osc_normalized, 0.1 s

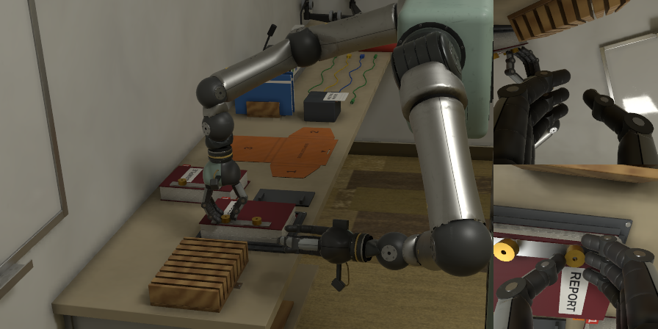R 573 -27 76, -1 1 -100, 98 18 0, 20, tips 0 -20 145, 23 15 146, 0 18 147, -23 15 146. L 356 200 138, 98 -18 -7, 19 91 37, 15, tips 0 18 144, 23 -15 146, 0 -15 146, -23 -15 146. Base. Camera -31 1720 956, 27 -89 -38, -96 -27 -6

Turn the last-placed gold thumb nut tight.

[0.000, -0.003, 0.002, -0.001, 0.003, -0.134, 0.65, 0.000, -0.007, 0.001, 0.000, 0.000, 0.000, 0.000, 0.006, 0.000, 0.000, 0.000, 0.000, 0.000, 0.000, 0.000, 0.000, 0.000, 0.000, 0.76, 0.000, 0.000, 0.000, 0.000, 0.000, 0.000, 0.000, 0.000, 0.000, 0.000, 0.000, 0.000, 0.000, 0.000, 0.000]
